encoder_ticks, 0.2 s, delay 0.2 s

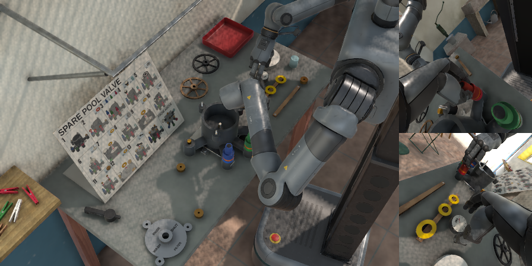R joints -2 65 -32 121 80 -50 -52, 378 -216 59, 0 1 -100, 18 98 1, 70, tips 16 3 124, 27 90 125, 6 90 124, -13 40 66. L joints 15 42 -49 124 71 -72 -56, 324 24 97, -1 -6 -100, 42 90 -6, 15, tips 17 -29 123, 25 -61 125, 6 -59 123, -14 -43 57. Torso joints 769. Camera 127 1063 1407, 22 -55 -80, -93 -37 0
2027,2791,1684,3420,2962,1476,1456,70,16,3,124,27,90,125,6,90,124,-13,40,66,2219,2526,1493,3459,2857,1223,1407,15,17,-29,123,25,-61,125,6,-59,123,-14,-43,57,769

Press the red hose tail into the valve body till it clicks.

2034,2790,1682,3415,2965,1468,1458,70,16,3,123,28,90,125,6,91,124,-13,40,66,2218,2517,1482,3435,2852,1232,1394,0,23,-72,100,23,-36,114,6,-40,113,-13,-42,56,768
